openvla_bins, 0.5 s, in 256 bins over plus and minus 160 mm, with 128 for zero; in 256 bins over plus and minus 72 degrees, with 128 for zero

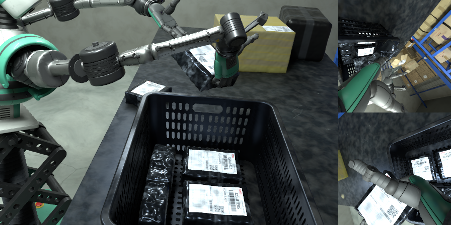R 141 -155 1006, -35 -20 91, 43 83 35, 73, tips 123 22 43, 21 108 123, 2 112 124, -11 110 120, -28 95 107. L 60 -323 1067, 70 -11 -70, -33 -93 -19, 96, tips 15 12 123, 27 -143 98, 7 -157 98, -16 -146 96, -35 -118 92. Camera 747, 4 -87 -50

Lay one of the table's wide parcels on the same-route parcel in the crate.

107 207 117 137 129 138 153 128 128 128 128 128 128 128 128 128 128 128 128 128 128 128 116 198 112 132 132 133 255 128 128 128 128 128 128 128 128 128 128 128 128 128 128 128
